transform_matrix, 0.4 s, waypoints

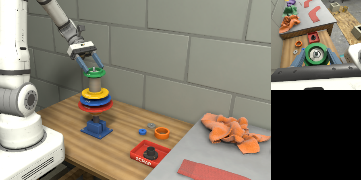R 387 -55 304, -14 -78 -62, -98 18 -1, 66. Camera -396 -773 643, 77 50 -38, 55 -83 2
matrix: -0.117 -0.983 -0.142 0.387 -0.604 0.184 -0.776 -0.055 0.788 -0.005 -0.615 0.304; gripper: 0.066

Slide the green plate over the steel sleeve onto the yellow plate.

matrix: -0.116 -0.983 -0.143 0.388 -0.601 0.184 -0.778 -0.055 0.791 -0.005 -0.612 0.257; gripper: 0.056
